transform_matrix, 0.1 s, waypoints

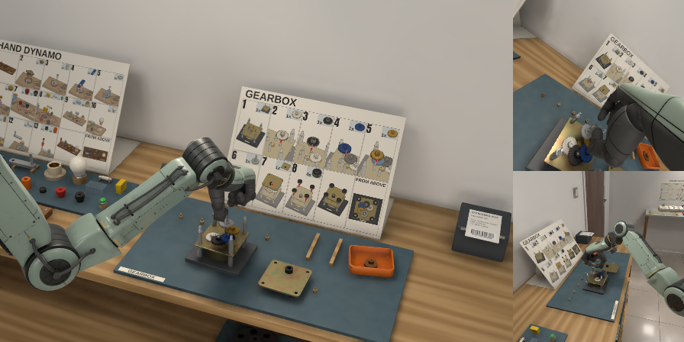R 542 -353 983, 10 -4 -99, 98 -18 10, 8, tips 22 37 128, 24 75 131, 8 52 89, -13 49 79. Camera -777 -712 1944, 83 19 -53, 25 -97 4
matrix: 0.184 0.978 0.097 0.542 0.983 -0.181 -0.041 -0.353 -0.022 0.103 -0.994 0.983; gripper: 0.008; thumb: 0.022 0.037 0.128; index: 0.024 0.075 0.131; middle: 0.008 0.052 0.089; ring: -0.013 0.049 0.079

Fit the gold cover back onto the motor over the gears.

matrix: 0.188 0.977 0.099 0.538 0.982 -0.185 -0.037 -0.363 -0.018 0.104 -0.994 0.984; thumb: 0.023 0.036 0.128; index: 0.024 0.075 0.130; middle: 0.008 0.053 0.088
